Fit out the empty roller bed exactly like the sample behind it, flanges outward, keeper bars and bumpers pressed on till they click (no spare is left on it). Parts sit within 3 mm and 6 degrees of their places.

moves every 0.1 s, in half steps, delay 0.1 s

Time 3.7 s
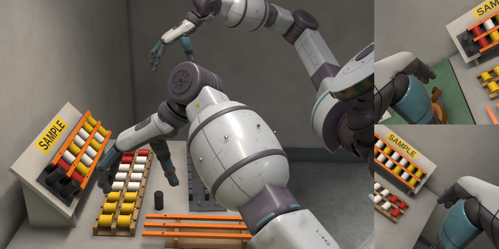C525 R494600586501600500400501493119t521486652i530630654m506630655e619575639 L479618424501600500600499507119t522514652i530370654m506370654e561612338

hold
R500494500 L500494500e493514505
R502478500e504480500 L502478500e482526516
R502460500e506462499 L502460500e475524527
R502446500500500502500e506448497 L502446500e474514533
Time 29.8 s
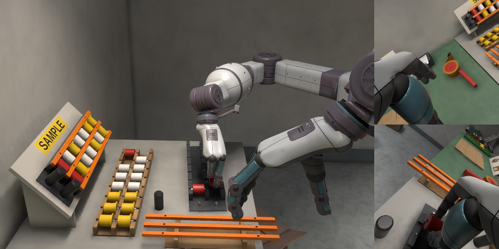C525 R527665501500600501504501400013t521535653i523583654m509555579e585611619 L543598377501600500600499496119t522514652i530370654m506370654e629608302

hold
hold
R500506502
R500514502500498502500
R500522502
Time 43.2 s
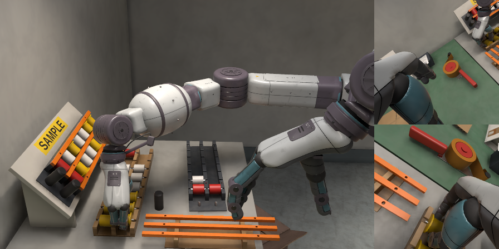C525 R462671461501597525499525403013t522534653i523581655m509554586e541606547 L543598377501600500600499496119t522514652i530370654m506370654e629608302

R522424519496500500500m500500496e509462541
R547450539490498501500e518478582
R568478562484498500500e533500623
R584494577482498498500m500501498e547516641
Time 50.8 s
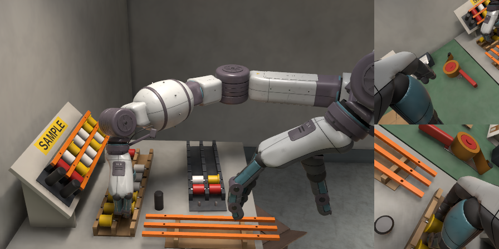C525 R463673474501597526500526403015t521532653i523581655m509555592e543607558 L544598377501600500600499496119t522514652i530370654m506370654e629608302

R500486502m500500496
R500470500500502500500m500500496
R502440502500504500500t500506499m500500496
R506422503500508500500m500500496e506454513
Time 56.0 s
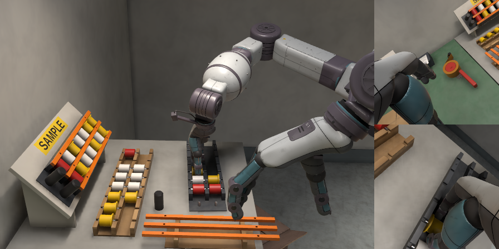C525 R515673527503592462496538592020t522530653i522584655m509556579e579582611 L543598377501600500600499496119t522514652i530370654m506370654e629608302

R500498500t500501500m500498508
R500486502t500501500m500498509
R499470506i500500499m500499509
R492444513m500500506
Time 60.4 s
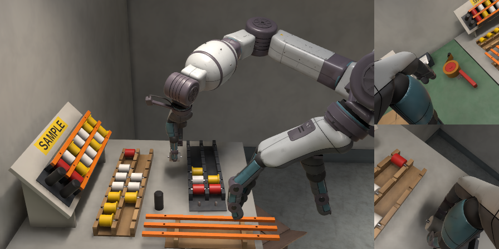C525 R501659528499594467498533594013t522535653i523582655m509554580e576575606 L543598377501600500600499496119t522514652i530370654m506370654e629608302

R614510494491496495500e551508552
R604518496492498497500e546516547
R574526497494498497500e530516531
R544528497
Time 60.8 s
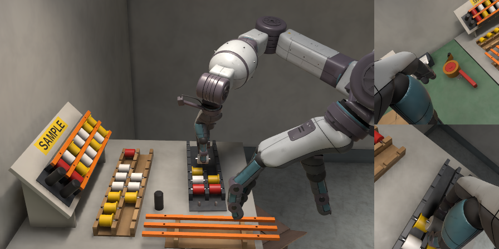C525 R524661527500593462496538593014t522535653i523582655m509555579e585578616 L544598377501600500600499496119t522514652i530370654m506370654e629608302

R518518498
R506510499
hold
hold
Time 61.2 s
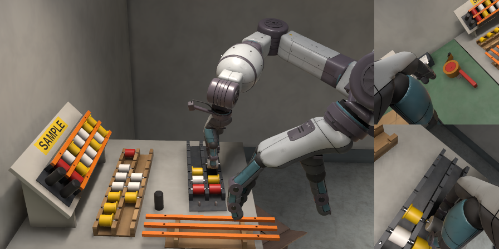C525 R527665526502592461496539592014t522535653i523582655m509555579e586579616 L543598377501600500600499496119t522514652i530370654m506370654e629608302

R500510500500502498500
R498520500
R498526502500502498500
R500526502
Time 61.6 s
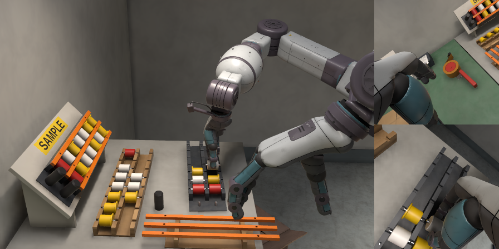C525 R527666526502592461497539592014t522535653i523582655m509555579e585580616 L544598377501600500600499496119t522514652i530370654m506370654e629608302

R500524500
R502520500
R502516500
R500512500t501505499i501495499m500501499
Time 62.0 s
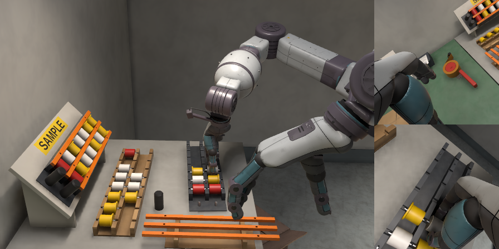C525 R527672527502592461498539592014t522535653i523582655m509555579e584583616 L543598377501600500600499496119t522514652i530370654m506370654e629608302

R500508500t500502500i500498500m500501500
R500504500t500499500i500501500m500499500
Rm500499501
Rt500499500i500501500
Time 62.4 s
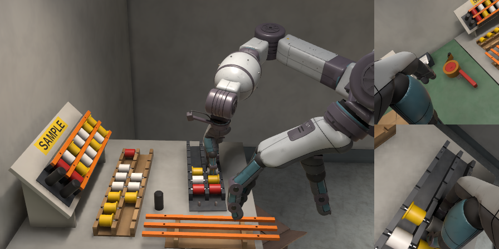C525 R527673527502592461498539592015t522533653i523583655m509555579e584583616 L543598377501600500600499496119t522514652i530370654m506370654e629608302

Rt500499500i500502500
Rt500497500i499504500
Ri499505500
Ri499505500
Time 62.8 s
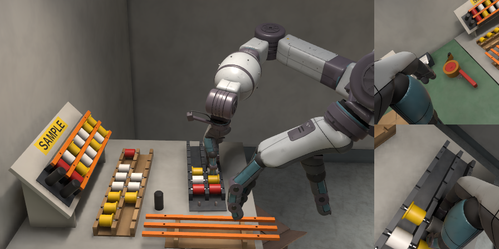C525 R527673527502592461498539592018t522531653i523584655m509555580e584583616 L543598377501600500600499496119t522514652i530370654m506370654e629608302

Ri499505500
R500498500
R500486504i499504501e506490503
R497468506e511482505
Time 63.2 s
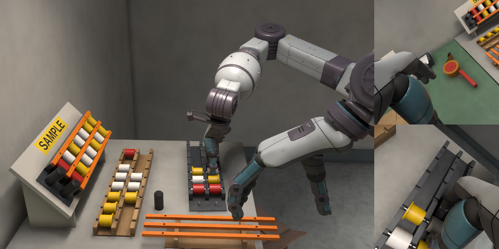C525 R527673527502592461498539592020t522530653i522588654m509555580e584583616 L543598377501600500600499496119t522514652i530370654m506370654e629608302

R491440511i500499500m500500504e517472506
R477428511i501497500m500500507e510472499
R446446502504502500500m500499509e483474478
R414476490506502499500i500498500m500500507e454482455
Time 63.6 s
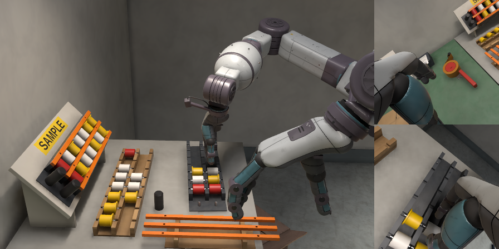C525 R524661529502592461498539592021t522530653i522588655m509554585e587578617 L544598377501600500600499496119t522514652i530370654m506370654e628609302

R391496481508502499500m500500506e434490435
R383500478508502501500m500500503e431492428
R380500476508502503500m500500502e432492424
R383500478508502503500e434496419
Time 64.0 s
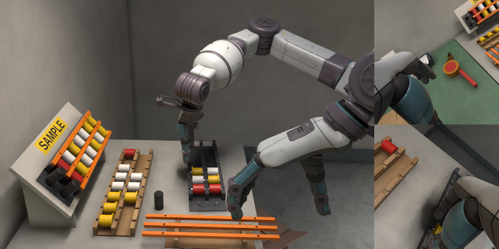C525 R502659526503594466500534594020t522530653i522587655m509554592e575576605 L543598377501600500600499496119t522514652i530370654m506370654e628608302

R383500478508502503500m500501501e435500415
R383502478508502503500
R385510480508502503500
R395518482508502503500
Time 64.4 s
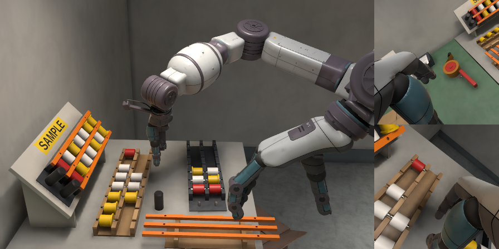C525 R475660521502596472501528596020t522530653i522587655m509554593e558577584 L543598377501600500600499496119t522514652i530370654m506370654e628608302

R426520487506502503500e465518440
R459516491e479508462
R484508498
hold
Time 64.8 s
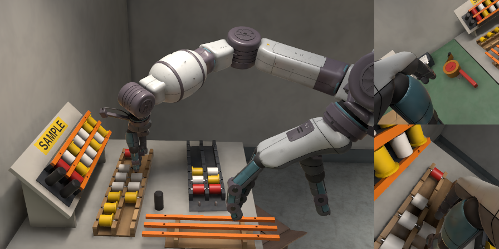C525 R465663519502597474501526597020t522530653i522587655m509554593e553580575 L543598377501600500600499496119t522514652i530370654m506370654e629608302

hold
hold
hold
R500502500
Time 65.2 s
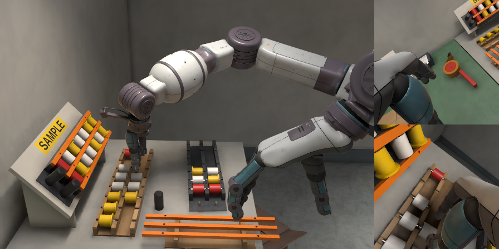C525 R465663519501597474501526597020t522530653i522587655m509554593e553580575 L543598377501600500600499496119t522514652i530370654m506370654e629608302

R500508498502500502500
R499516494
R499534490
R498546486t500502500i501497500
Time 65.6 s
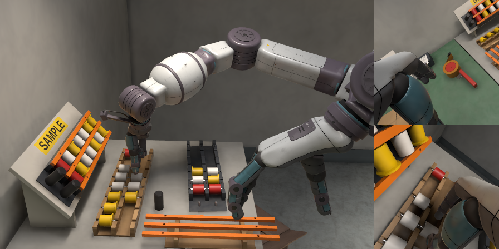C525 R464666519500597475501525597020t522530653i522587655m509554593e552581574 L544598377501600500600499496119t522514652i530370654m506370654e629608302

R501542488t500505500i501494500
R499526492i501494500
R500510498t499505500i500494500
Rt500501499i500497499
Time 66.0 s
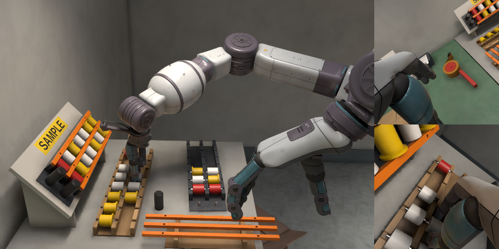C525 R464673517500597475501525597015t521533654i523582655m509555593e551585573 L543598377501600500600499496119t522514652i530370654m506370654e629608302

Rt500505498i500494498m500500498
Rt501508498i501493498m500499496
hold
Rm500500496
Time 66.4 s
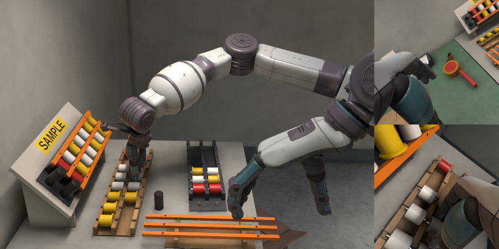C525 R464673517500597475501525597014t521533653i523581655m509554589e551585573 L543598377501600500600499496119t522514652i530370654m506370654e629608302

R500494500t501507499m500500496
R500482500m500500496e502482496
R502462500
R508436501m500500496
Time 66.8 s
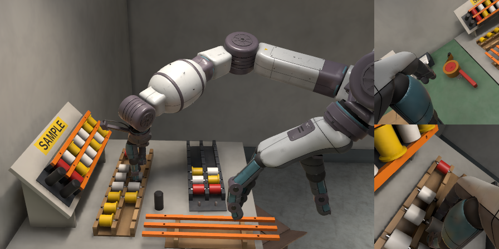C525 R464669517500597475501525597014t521533653i523581655m509554585e551582573 L543598377501600500600499496119t522514652i530370654m506370654e629608302

R525434511498500500500
R549454522496500500500m500500496
R573482536494498499500e546482577
R588494542492496499500m500501498e557486592
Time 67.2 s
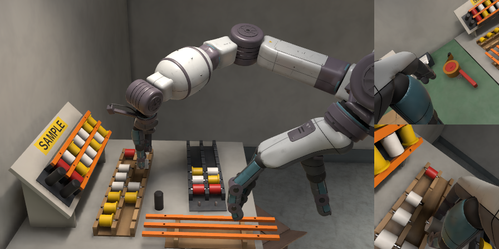C525 R473660520500596473500527596014t521533653i523581655m509554580e558577583 L543598377501600500600499496119t522514652i530370654m506370654e629608302

R596500547490496499500e562492593
R598502547492498499500e566500593
R598502547492498497500e569502588
R598502545490496497500e573508586
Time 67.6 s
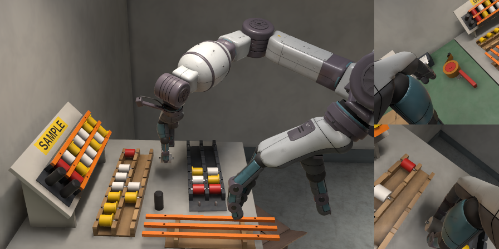C525 R493659529499595468498532595014t521533653i523581655m509555579e571576602 L543598377501600500600499496119t522514652i530370654m506370654e629608302

R596508545490496497500e574514582
R590518542492496497500e569520572
R573526534494498497500e555518554
R545526521
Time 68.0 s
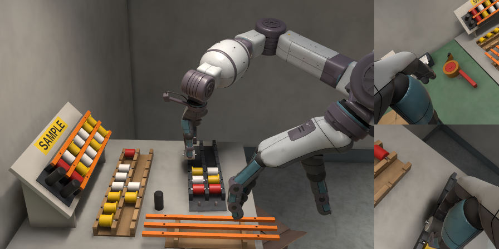C525 R511662537500593462497538593014t521533653i523581655m509555579e586579616 L544598378501600500600499496119t522514652i530370654m506370654e629608302

R521520510
R506510503
hold
hold
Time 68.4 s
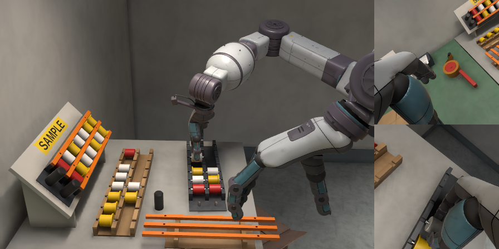C525 R514665538501592462497538592014t521533653i523581655m509555579e588580618 L543598377501600500600499496119t522514652i530370654m506370654e629608302

hold
R500508502498500498500
R501518506498502498500
R501524506
R498524502
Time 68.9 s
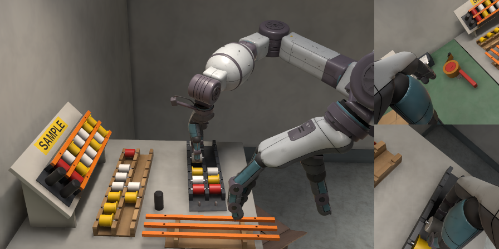C525 R514666539502592461498539592014t521533653i523581655m509555579e588581619 L543598377501600500600499496119t522514652i530370654m506370654e629608302

R498522500
R500522500
R500518500
R500512500t501505499i501495499m500501499
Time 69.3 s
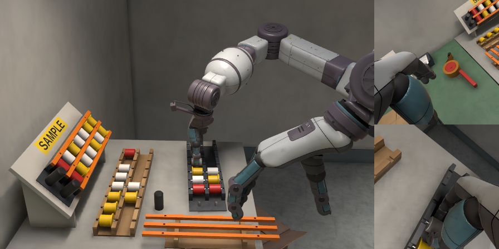C525 R514671539502592461498539592014t521533653i523581655m509555579e587584619 L543598377501600500600499496119t522514652i530370654m506370654e629608302

R500506500t500502500i500498500m500500499
R500504500t500499500i500501500m500499500
Rm500499501
R500502500t500499500i500501500
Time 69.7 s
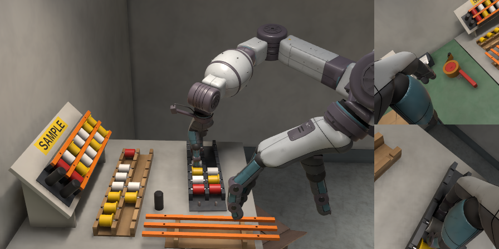C525 R514673539502592461498539592016t521532653i523582655m509555579e587585619 L543598377501600500600499496119t522514652i530370654m506370654e629608302

Rt500499500i500501500
Rt500497500i499503500
Rt500497500
Ri499503500
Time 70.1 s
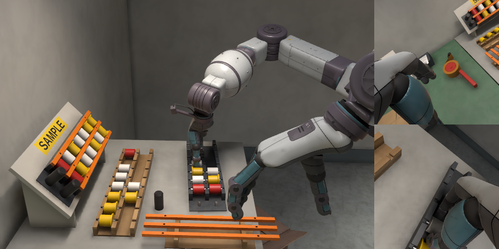C525 R514673539502592461498539592018t521531653i523583655m509555580e587585619 L543598377501600500600499496119t522514652i530370654m506370654e629608302

Rt501500500i500503500
R500500500i500503500
R500490502t500501500
R501474506e508486503
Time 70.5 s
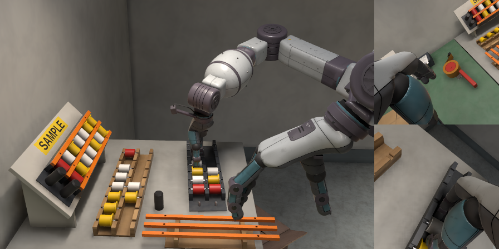C525 R514673539502592461498539592020t522529653i523586655m509555580e587584619 L543598377501600500600499496119t522514652i530370654m506370654e629608302

R495448509m500500503e510474501
R489428505m500500507e508468497
R466438486502502500500m500499509
R441466461506502499500i500499500m500500508
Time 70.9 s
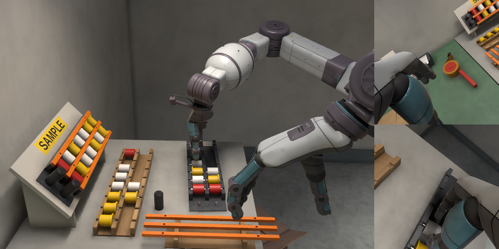C525 R512662540501592461498539592020t521530653i523587655m509554585e587579618 L544598377501600500600499496119t522514652i530370654m506370654e628608302

R416490440508502499500m500500503
R407498431508500499500m500500503e412484408
R405500427508502501500m500500503e416486401
R407498427508502503500e421490399
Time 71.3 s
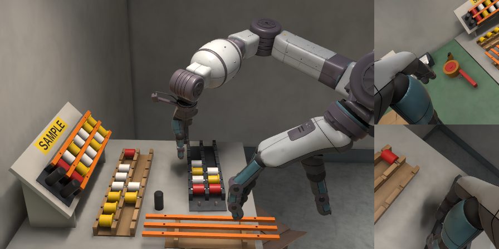C525 R498659531502594465499535594020t521530653i523586655m509554590e575577605 L543598377501600500600499496119t522514652i530370654m506370654e628608302

R407498427508502503500e425498394
R405498427508502503500e428502388
R409508430508502503500e434512389
R413516434508502503500e443518392
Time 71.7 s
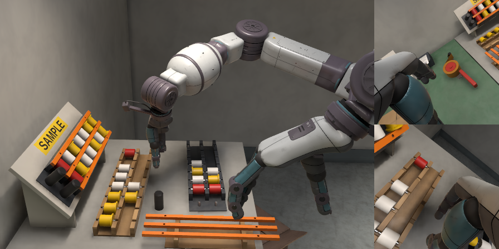C525 R476659514502596471501529596020t521530653i523586655m509554593e555576578 L544598377501600500600499496119t522514652i530370654m506370654e628609302

R435520449e460516418
R458516471504500503500e475512447
R483510490
R496504498500500502500
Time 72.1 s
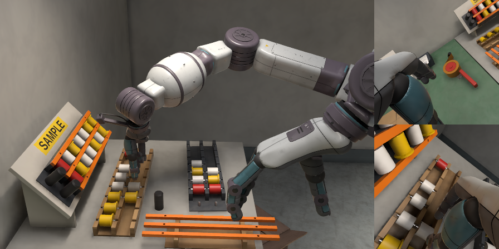C525 R464663506501597475501525597020t521530653i523586655m509554593e549579565 L543598377501600500600499496119t522514652i530370654m506370654e628608302

hold
hold
R498508498
R497518494
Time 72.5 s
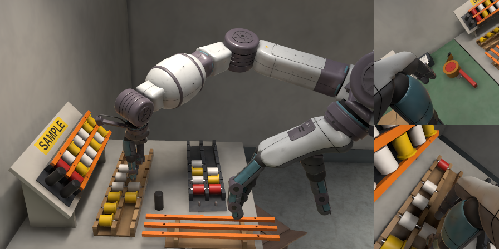C525 R464663506501597475501525597020t521530653i523586655m509554593e549580565 L543598377501600500600499496119t522514652i530370654m506370654e628608302

R499536490500502502500
R499548488t500502500i500498500
R499544490t500506500i500495500
R499528494
